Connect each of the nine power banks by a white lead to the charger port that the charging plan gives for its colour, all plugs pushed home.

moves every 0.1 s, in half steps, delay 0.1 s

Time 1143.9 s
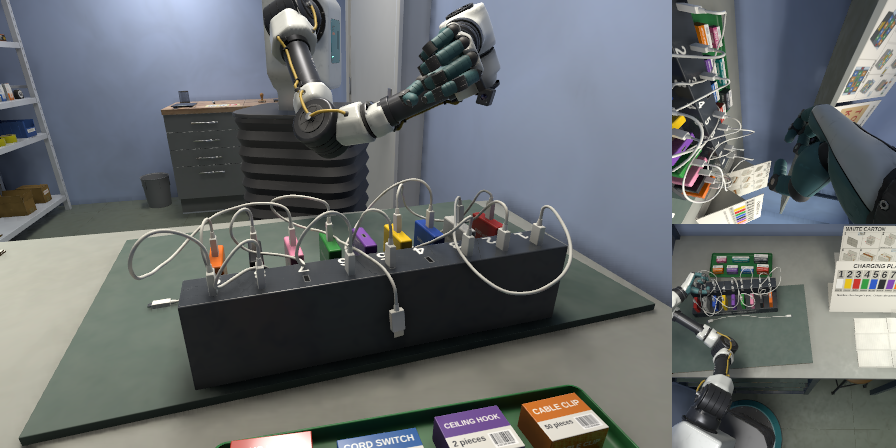C523 R521514391422546459537481409014t517527607i517568608m506543574r490540566l478539559e486536458

R528524591500486469500
R552520569511486461500
R577508545520486459500
R589498527524486460500
R586488518523488464500
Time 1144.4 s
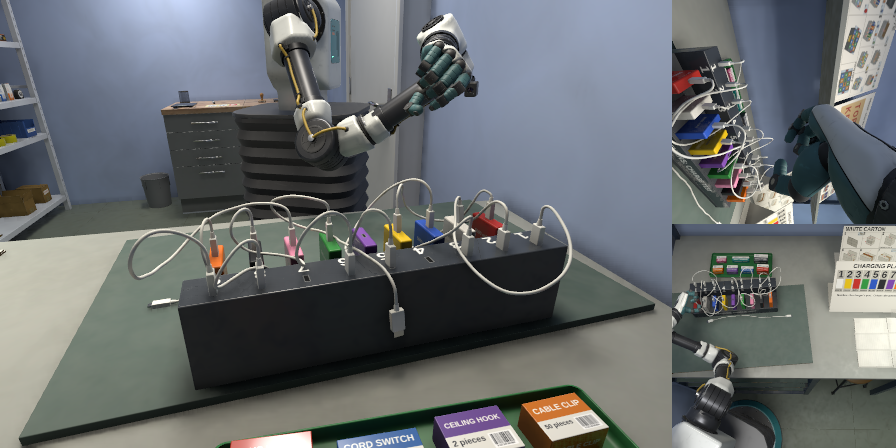C523 R533520408444568453541474413014t517527607i517568608m506543574r490540566l478539559e495542468

R574484518520488469500
R556482517515490476500
R538486513511492484500
R519490508
R505494505
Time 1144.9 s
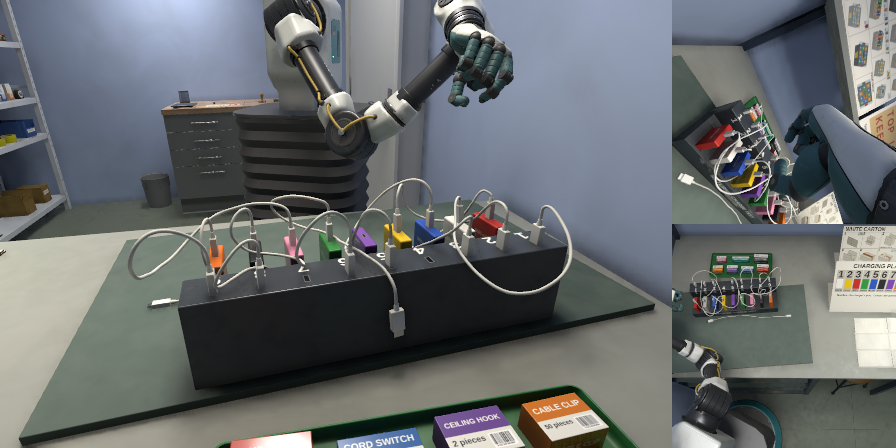C523 R550518411464584460543478413014t517527607i517568608m506543574r490540566l478539559e506538470

hold
hold
hold
hold
B501501494
B502502482
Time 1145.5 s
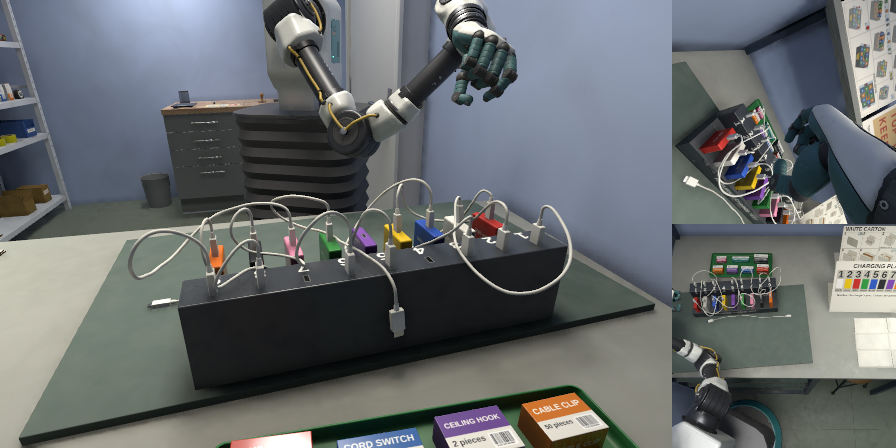C523 R549517411464585461543478413014t517527607i517568608m506543574r490540566l478539559e506538471

B504504469
B506505458
B507506448
B508507440
B509509433
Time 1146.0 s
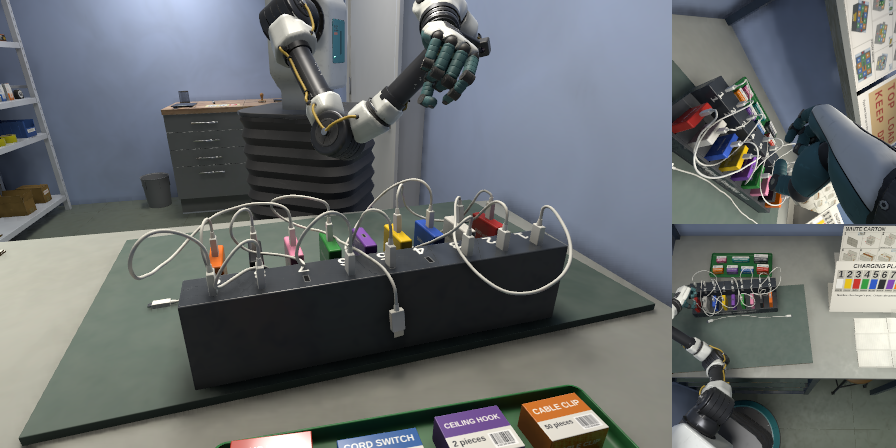C523 R527517403458585467528478407014t517527607i517568608m506543574r490540566l478539559e494538469

B510509428
B510509425
B510509425
B510509425
B510508429
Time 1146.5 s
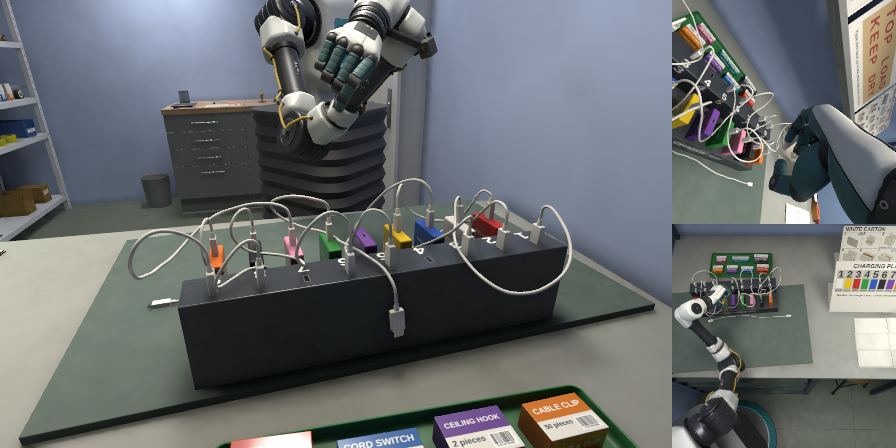C523 R489517398451585480500478403014t517527607i517568608m506543574r490540566l478539559e476538471

B509508435
B507507443
B506506451
B505504463
B503503475
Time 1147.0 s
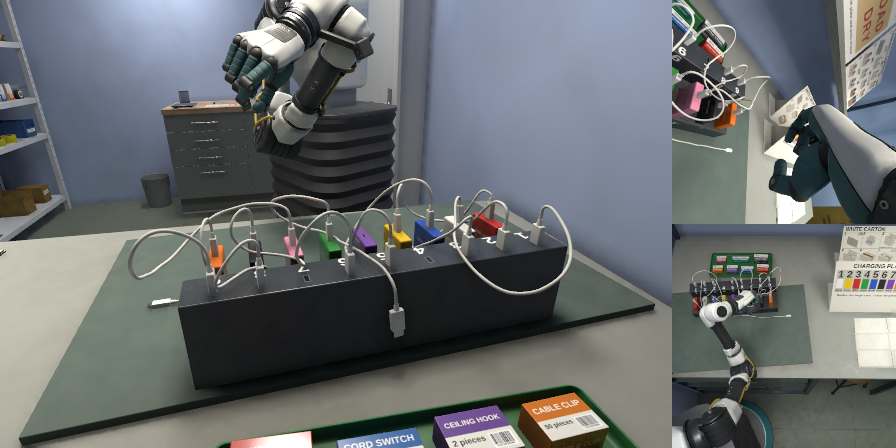C523 R461517402448585491481478404014t517527607i517568608m506543574r490540566l478539559e462538476

B502502487
hold
hold
hold
hold
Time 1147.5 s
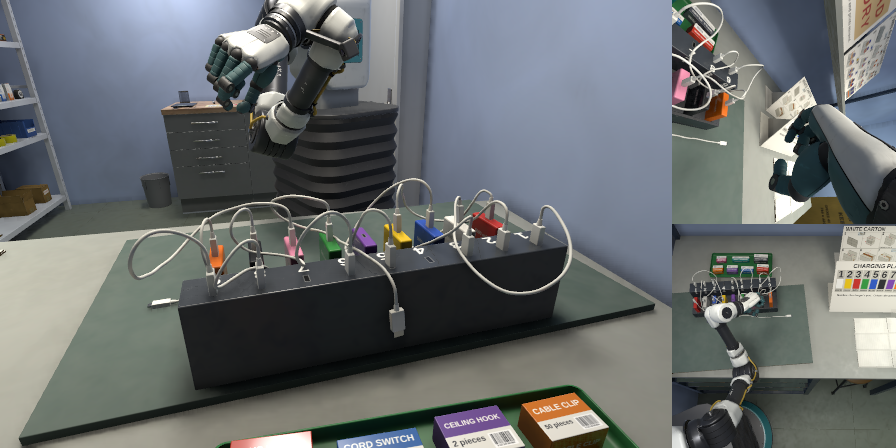C523 R458518403447585492478478405014t517527607i517568608m506543574r490540566l478539559e461538476

R514504490501496492500
R531514477503492482500
R547524464505490474500
R561530456506488467500
R574534453510486459500
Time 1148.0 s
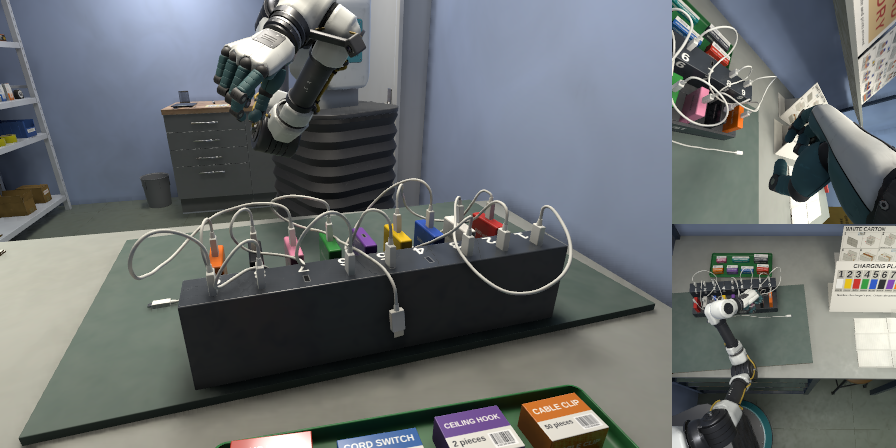C523 R466523396462592492482484403014t517527607i517568608m506543574r490540566l478539559e464536474

R582532454510486455500
R578528466510488457500
R570522474509492463500
R554514484507494471500
R538508491506496479500
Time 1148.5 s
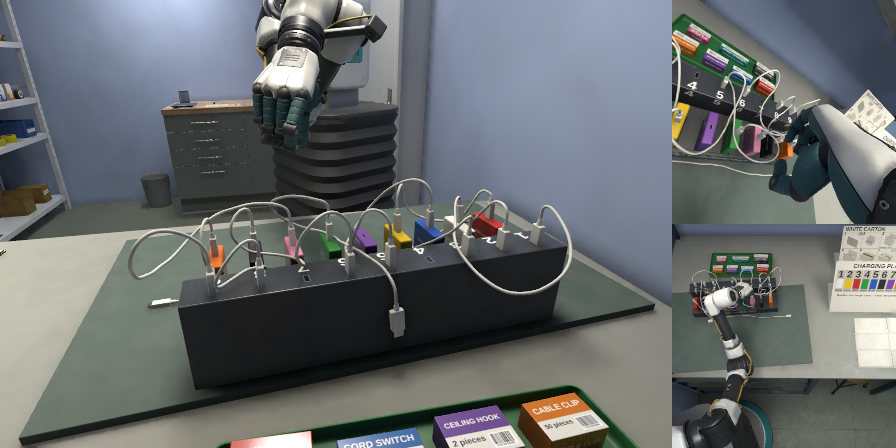C523 R485531387494600499487498401014t517527607i517568608m506543574r490540566l478539559e469532470

R521500498502498488500
hold
R502496502
hold
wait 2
R500508502500502500500t500501500i500499500
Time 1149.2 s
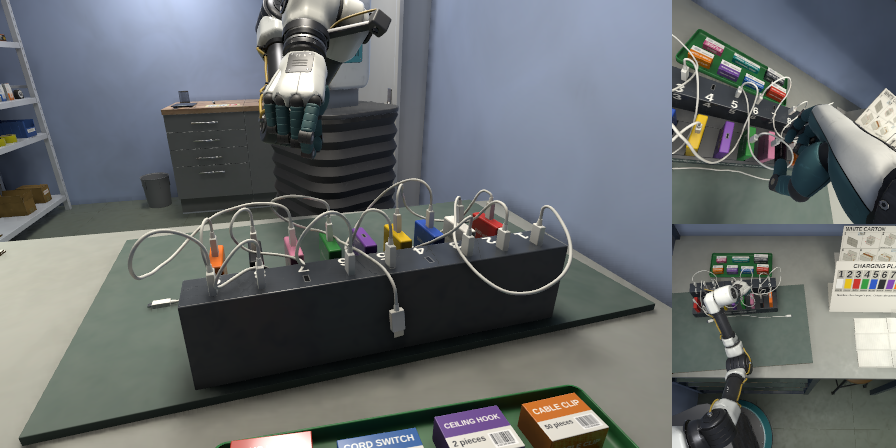C523 R488531386500600500488500401014t517527607i517568608m506543574r490540566l478539559e469531470

R498522502500506500500
R498536502500510500500
R498544500500514500500
R496550497500516500500
R496554497500516500500
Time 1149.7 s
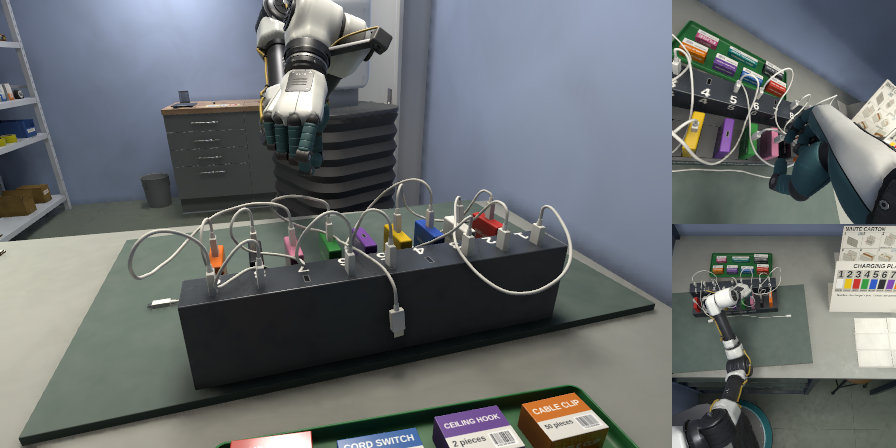C523 R487540385500600500480500402012t517528607i517567608m506543574r490540566l478539559e469535473

R496550499498514500500
R498542500498512500500
R498530500498510500500
R498522502500506500500
R500510502
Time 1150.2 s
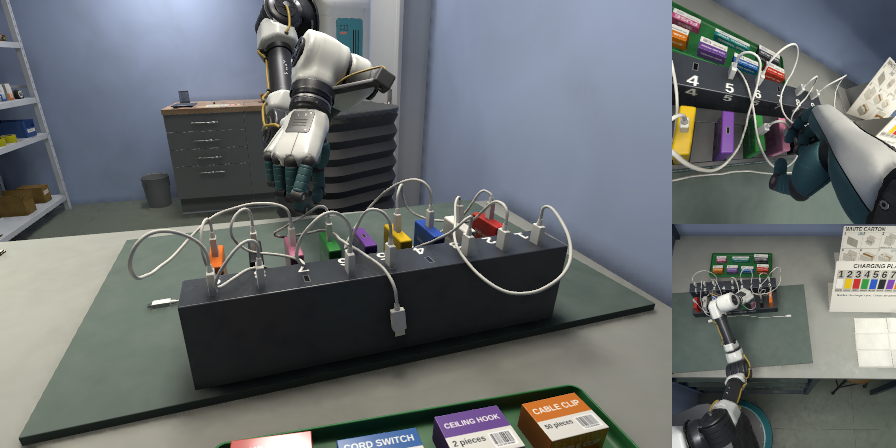C523 R487551384500600500470500405012t517528607i517567608m506543574r490540566l478539559e469538476

R502500502500502500500
R502496502
Ri500499500
hold
R501500504502502502500
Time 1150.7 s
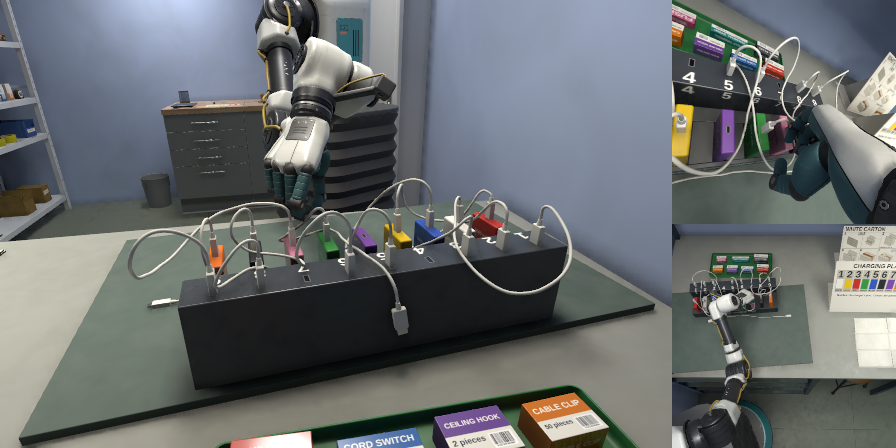C523 R487552384500600500469500405012t517528607i517566608m506543574r490540566l478539559e469538476

R503502507502506509500
R508506512506510513500
R512510514507514520500
R510514514507514520500
R508520512505510515500
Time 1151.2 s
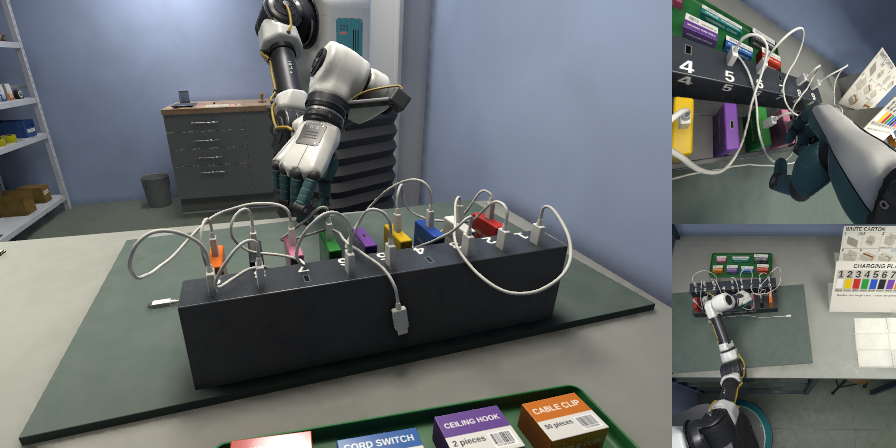C523 R488555386489599505460500408012t517528607i517566608m506543574r490540566l478539559e477537477

R505524507504506509500
R503522505
R499516504500502502500
R499512504i500501500
R500508502
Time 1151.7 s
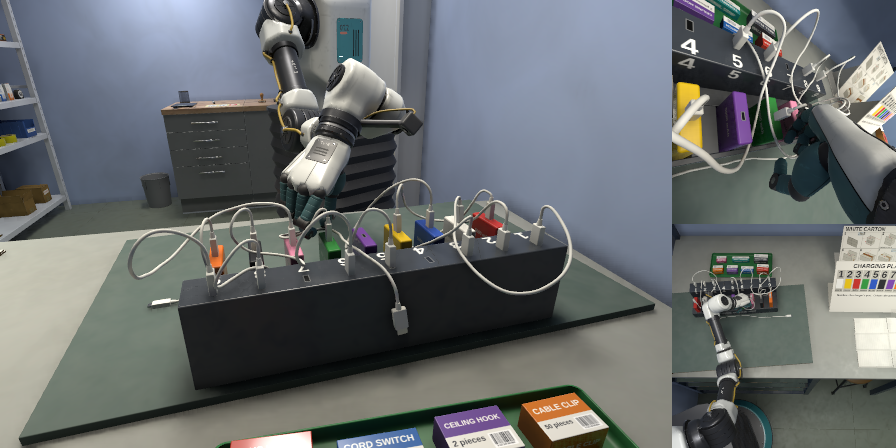C523 R488561387484599507457500410012t517528607i517566608m506543574r490540566l478539559e479537478

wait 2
Ri500499500
hold
Rt500505500i500495500
hold
Ri501495500
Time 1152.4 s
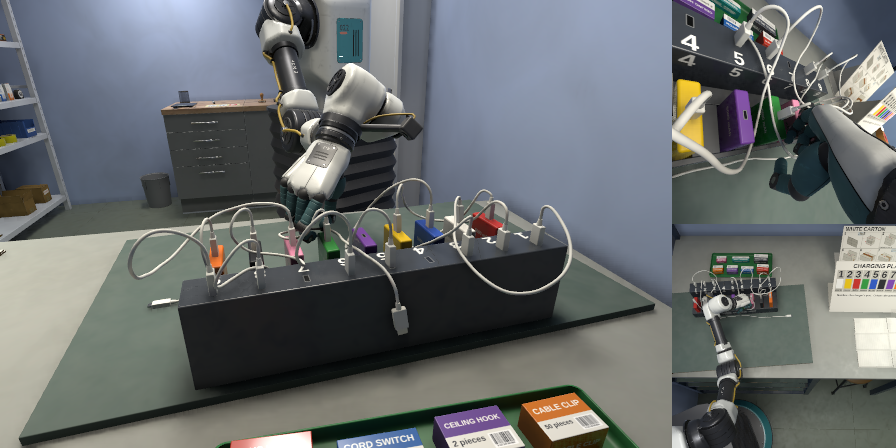C523 R488561387484599507457500409008t517531607i518564608m506543574r490540566l478539559e479537478

Ri501495500
Ri501495500
Rt500501500i500495500
Rt500502500i500495500
Rt500503500i500495500
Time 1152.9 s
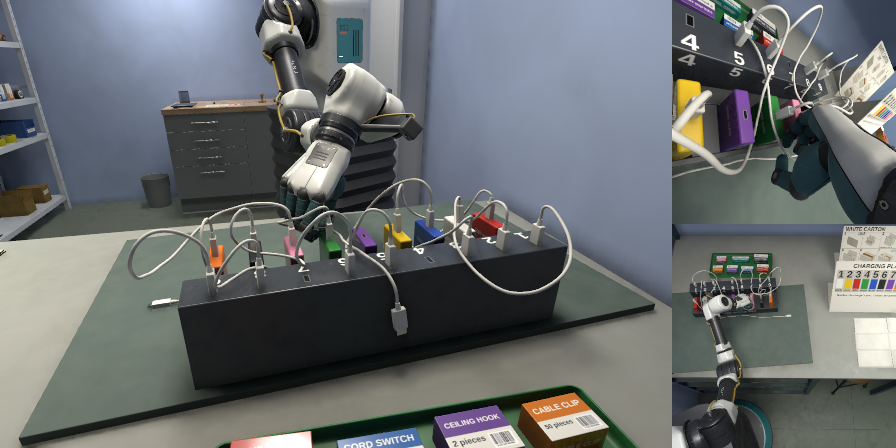C523 R488561387484599507457500409001t517534607i518557608m506543574r490540566l478539559e479537478

Rt500503500i501494500
Rt500503499i501495499
Rt500503500i501495499
Rt500503499i501495498
Rt500504500
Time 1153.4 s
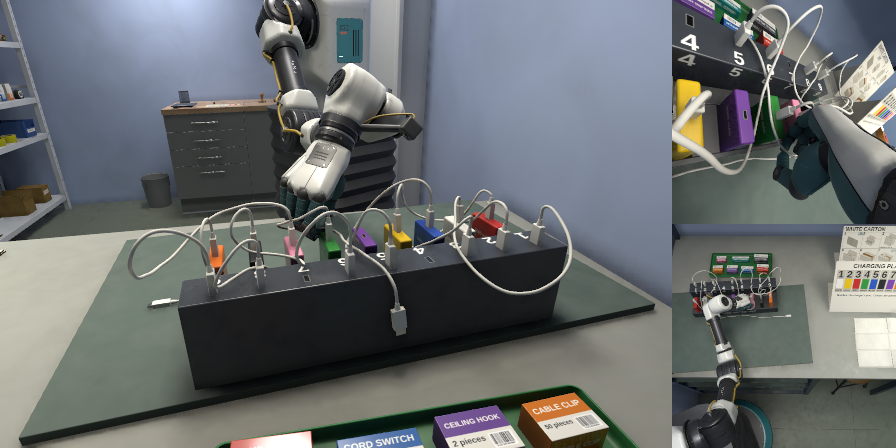C523 R488561387484599507457500409000t518537607i519552609m506543574r490540566l478539559e479537478

Rt500505499
Rt500502498i500497498r500500499
Rt500505497i500495496m500500498r500500497l501500498
Rt500504498i500495497m500500497
Rt500504498m500500497r500500497l501500497
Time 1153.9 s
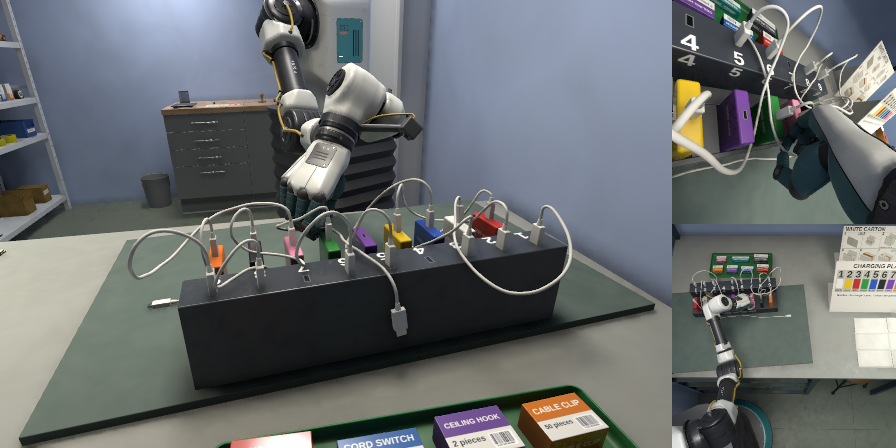C523 R488561387484599507457500409000t518537607i519551608m506543572r490540564l479540558e479537478

Rm500500497r500500497
Rm500500497l500500498
Rm500500497r500500497l500500498
Rm500500497r500501498
Rm500501498l500501498
Rr499501499
Rr499501499
hold
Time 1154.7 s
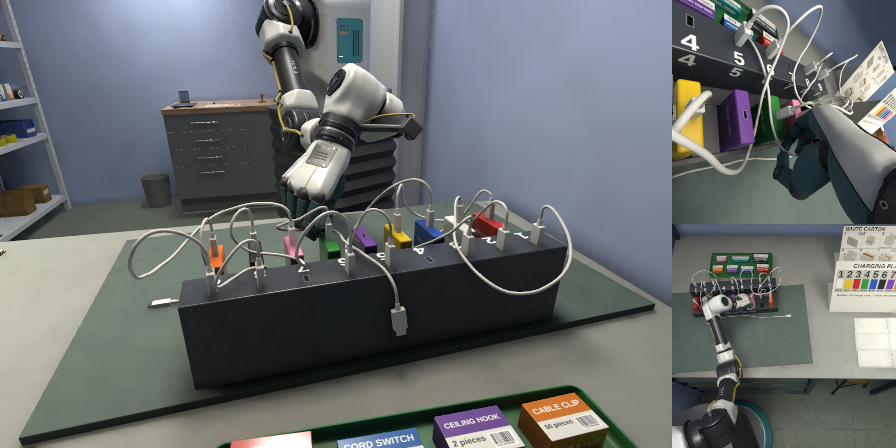C523 R488561387484599507457500409000t518537607i519551608m507544567r490541559l479541554e479537478

hold
R501482504500498500500
R499468506
R497452507500496500500
R497446507500494500500
R495436505498490498500m500500499
R493432505499486496500i501495497
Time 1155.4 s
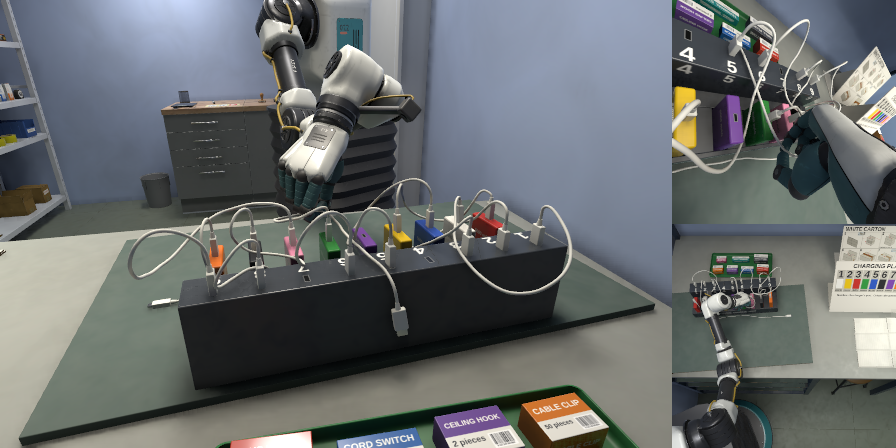C523 R488552388484599507461500408000t518537607i519551608m507544567r490542559l478541554e478536476

R489430504499480494500r500501499
R487428502499474494500t500505498l500500499
R488428500498470491500m500500499
R488430500498472491500r500500499
R492436499498476491500m500500499r500500499l500501499
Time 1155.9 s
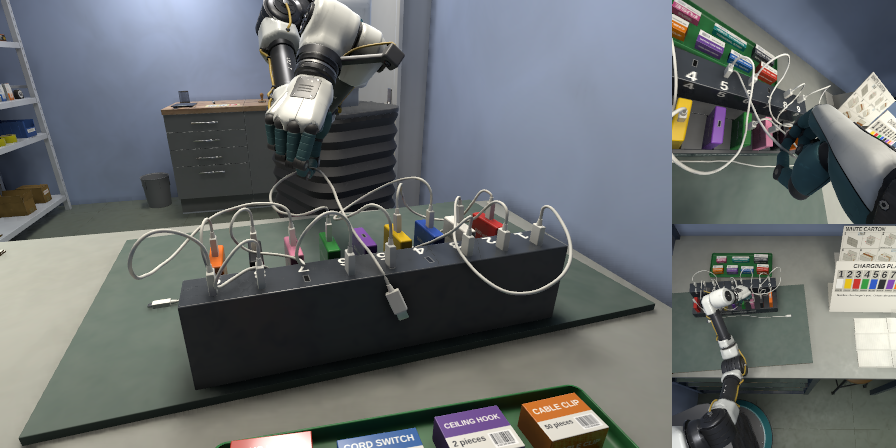C523 R485536387489599503480500402000t518537607i519551608m507544565r490542558l478541553e471532471

R496444499500480492500m500500499
R500448500500484492500t500505497r500501499
R500448500499486494500i501494496m500501499r500501499
R500452500499486494500t501506497m500501499l500500499
R500452500499488494500r500500499
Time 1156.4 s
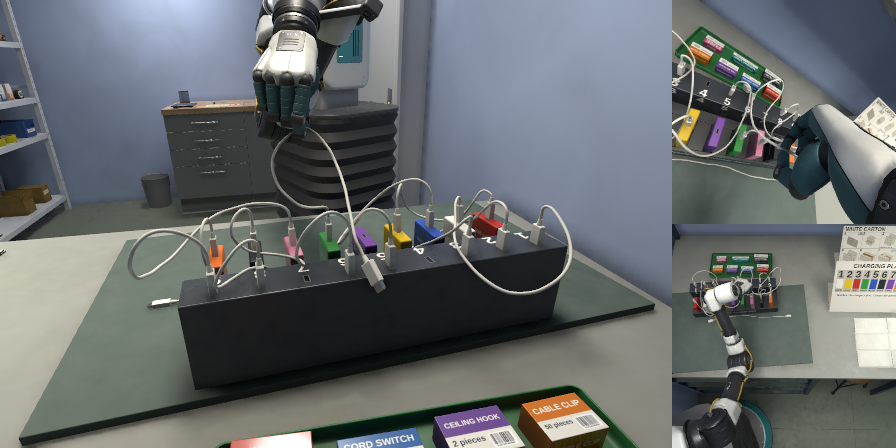C523 R484523386495600501496500400000t518538606i519552608m507545564r490543557l478542552e467526466

R502458500499490494500i501494496m500500499
R502462500499490494500
R502472502501492496500i501493496
R500478502500494498500
R500486502
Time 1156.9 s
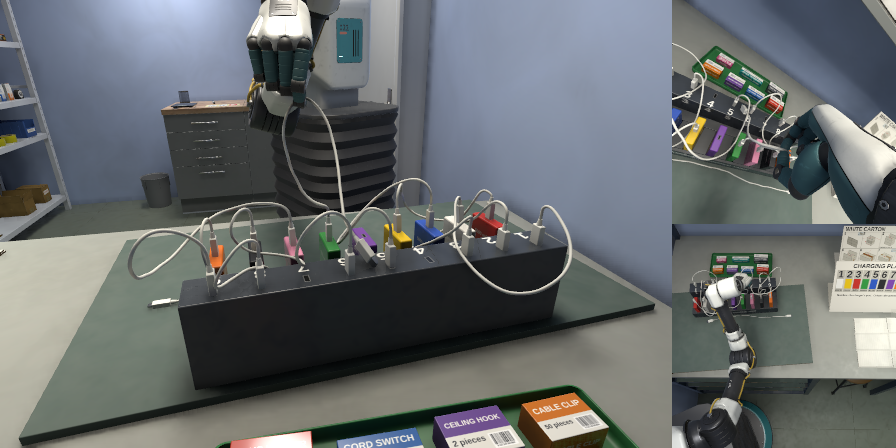C523 R484514386500600500505500400000t518538606i519551608m507545563r490543556l478542551e465522463

hold
R501496504t500507497
hold
hold
R499486506500494500500i502492496
R497476507500488500500
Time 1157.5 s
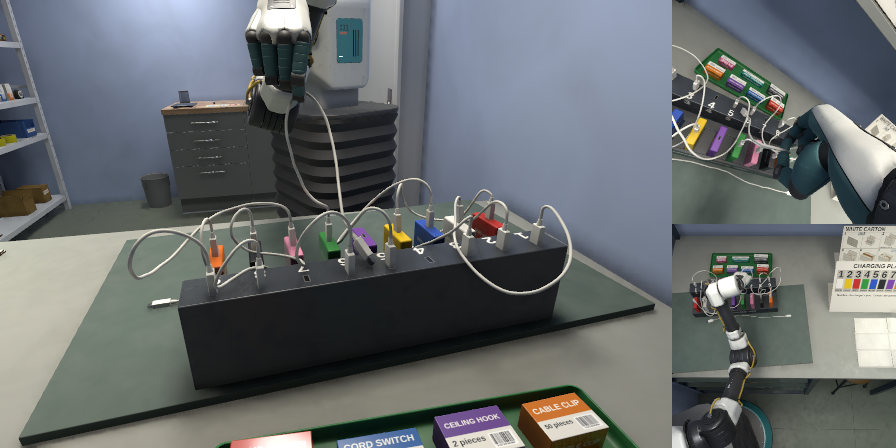C523 R484514386500600500506500400000t518538606i519551608m507545563r490543556l478542551e464521463

R494462509498482500500
R494456511498476500500i502492495
R493450517500470500500
R493448525500466500500
R494446533498464500500t501508496
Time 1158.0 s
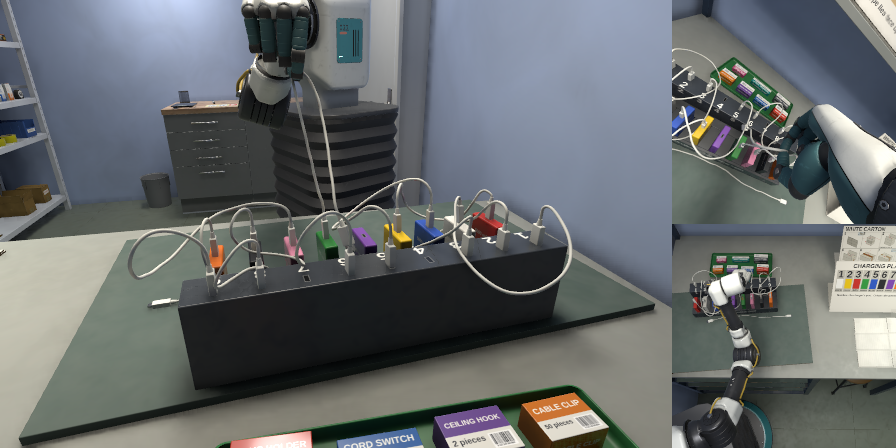C523 R483505388500600500525500403000t518538607i519551608m507545563r490543556l478542551e458516459

R495454540498462498500
R498462544500462498500
R501476547500462500500
R505490548500460500500
R507500550500460500500
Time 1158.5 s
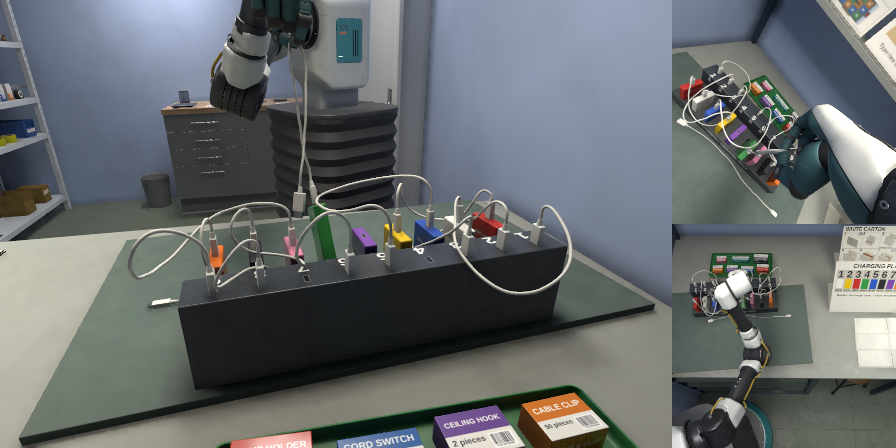C523 R482497398500600499556499417000t518538606i519551608m507545563r490543556l478542551e445512459

R507502550502466498500
R506502544502472498500
R506500534502478500500
R504500523500484500500
R503498515
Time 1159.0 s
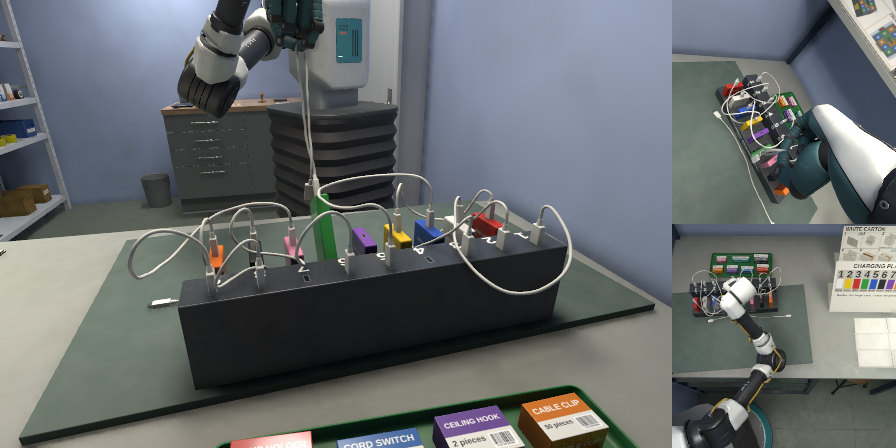C523 R484498408500600500575500434000t518538606i519551608m507545563r490543556l478542551e432511462

hold
R502496502
hold
hold
hold
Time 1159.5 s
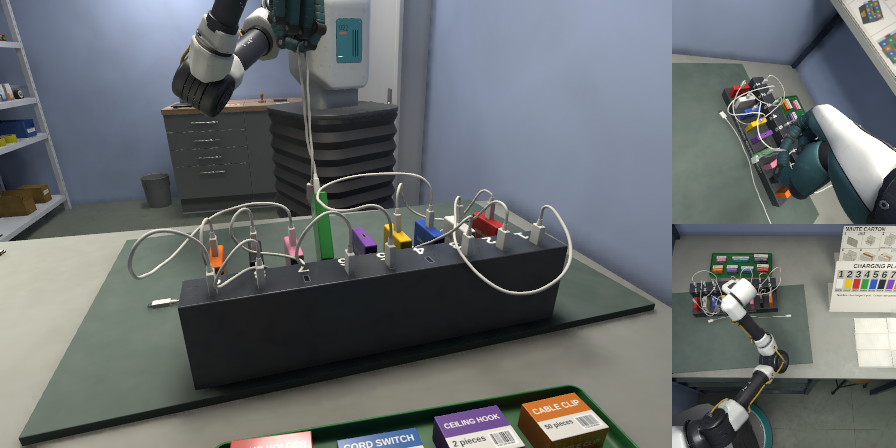C523 R484499408500600500576500435000t518538606i519551608m507545563r490543556l478542551e431510463

hold
R500506512500498500500
R498520520500496500500
R497534528500494500500
R498542534500494500500
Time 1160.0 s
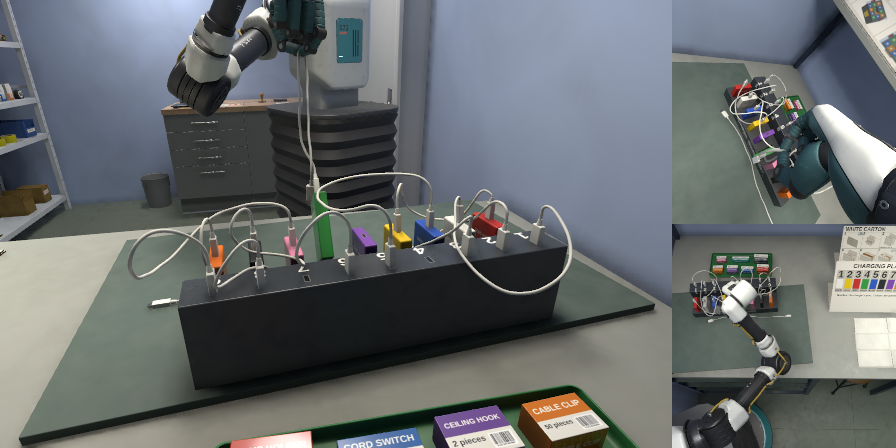C523 R483502411500600500577500437000t518538606i519551608m507545563r490543556l478542551e423509466

R501548539502492500500
R502552543504490503500
R504554542505490505500
R508556536507492507500
R510558532505492505500
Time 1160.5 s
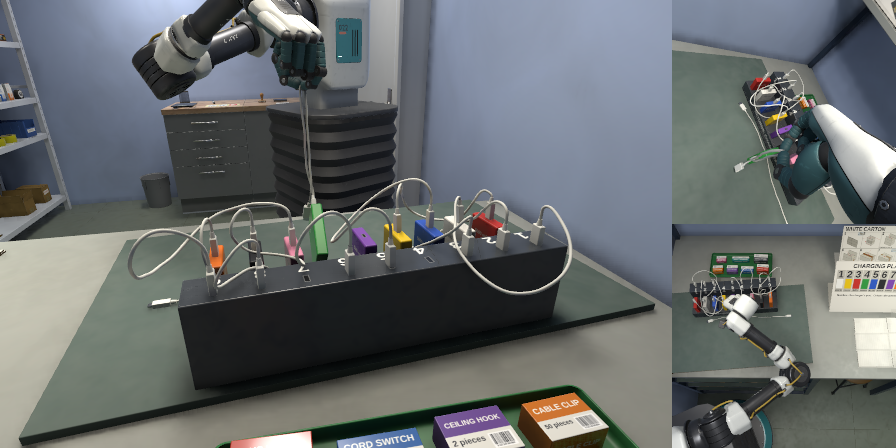C523 R483515420497600502582504443000t518538606i519551608m507545563r490543556l478542551e406502475

R511560529504492503500
R509562526503492505500
R510562524505492505500
R512562525505492505500
R512560525505492507500
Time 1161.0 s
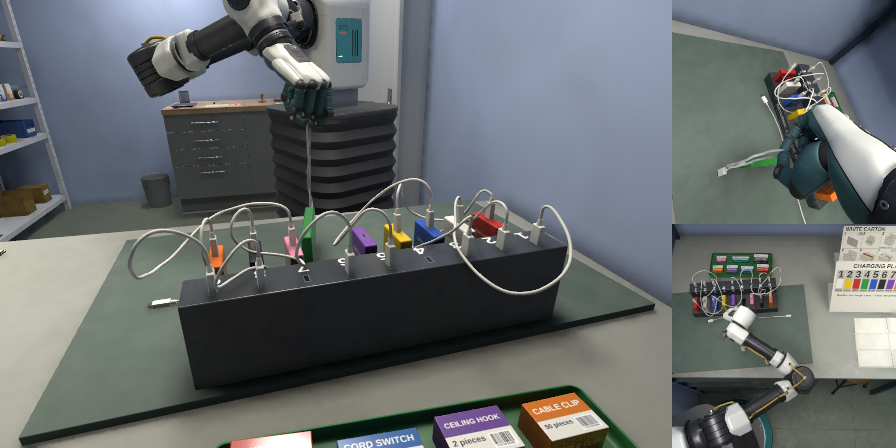C523 R484532427493600506585510449000t518538606i519551608m507545563r490543556l478542551e405507480

R508556520503494505500
R506552511500494500500
R502546502497494495500
R499542496495494493500
R496538491493494493500
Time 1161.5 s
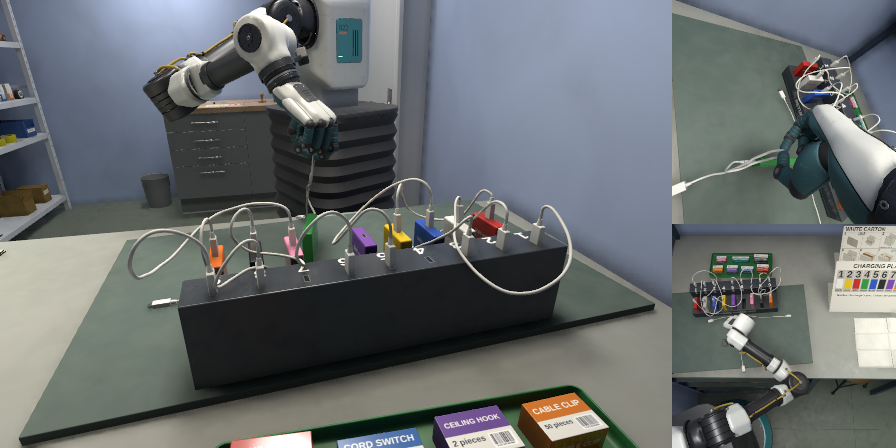C523 R485546430492599506588510454000t518538606i519551608m507545563r490543556l478542551e405515484

R496536489492494490500
R498532489494496491500
R498528491495496493500
R499520494495498495500
R501514496497498495500
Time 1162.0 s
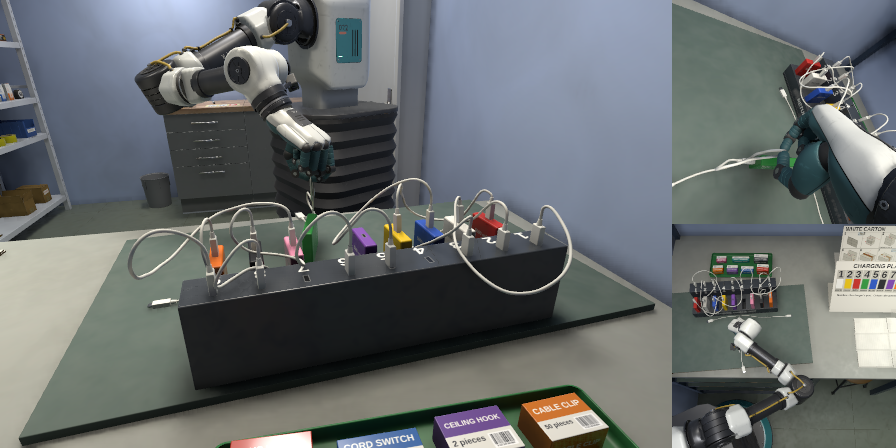C523 R484554427499600501590502457000t518538606i519551608m507545563r490543556l478542551e401512487

hold
hold
hold
hold
hold
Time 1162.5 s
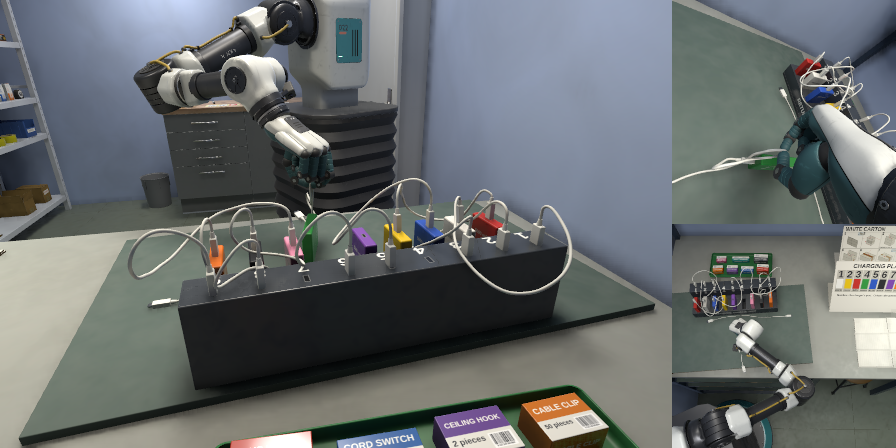C523 R484556427500600500591500458000t518538606i519551608m507545563r490543556l478542551e401511487

R504500501
R504500499
hold
hold
hold
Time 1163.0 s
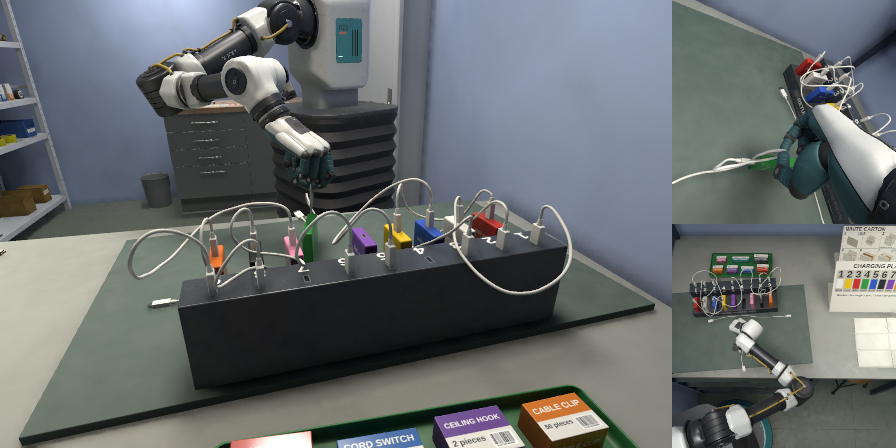C523 R484556426500600500591500458000t518538606i519551608m507545563r490543556l478542551e402513488

R496502499500496500500
R487506495502492498500
R478510490506488499500
R472512489508486500500
R468514486509484498500
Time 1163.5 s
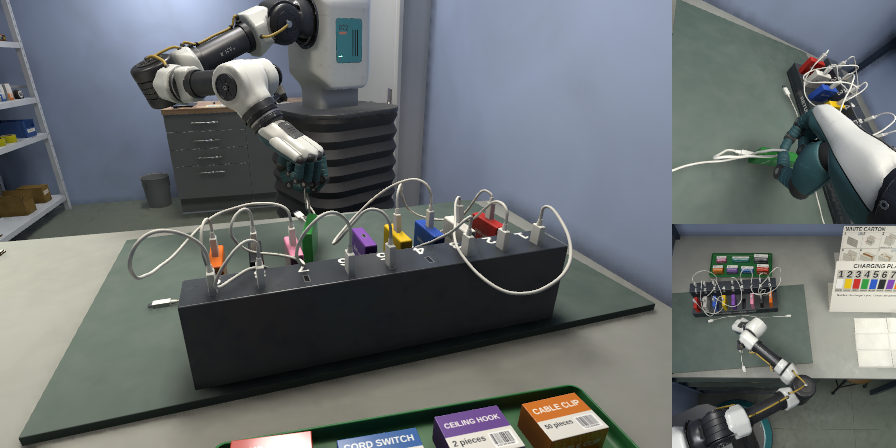C523 R480558425501600504594501465000t518538606i519551608m507545563r490543556l478542551e400508486

R466516486507484497500
R470518488505484497500
R473520491504484499500
R477522494502484500500
R480522496500484500500
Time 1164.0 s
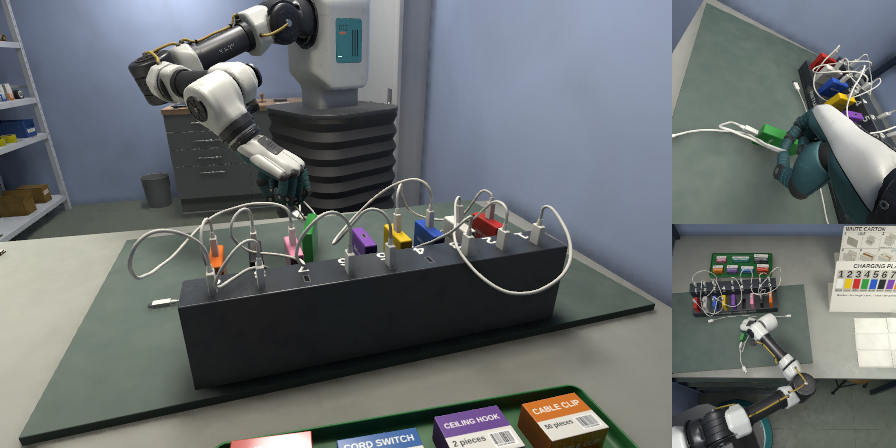C523 R472564422502600508598500478000t518538606i519551608m507545563r490543556l478542551e401508485

R484520497500486500500
R488518498500490500500
R492512499500492500500
R494508499500494500500
Rt500503498i500498497m500500502r500499502l501500501
